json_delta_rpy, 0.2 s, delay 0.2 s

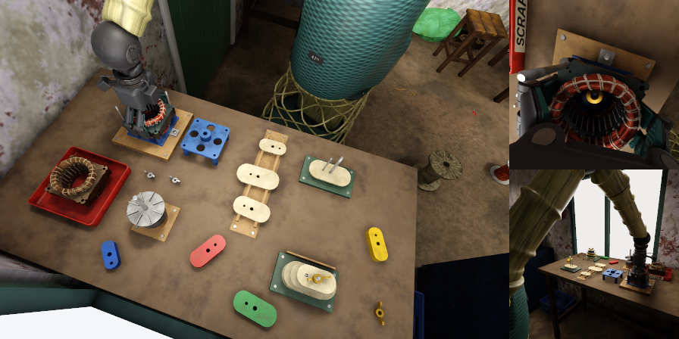R 771 -174 54, 0 0 -100, -92 -40 0, 101. Camera 938 293 642, -38 -23 -89, -66 75 9

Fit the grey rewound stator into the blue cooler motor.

{"arm": {"position": {"x": -0.3, "y": 0.1, "z": 0.0}, "rotation": {"roll": 0.0, "pitch": 0.2, "yaw": -0.1}, "grip": 1.00}}
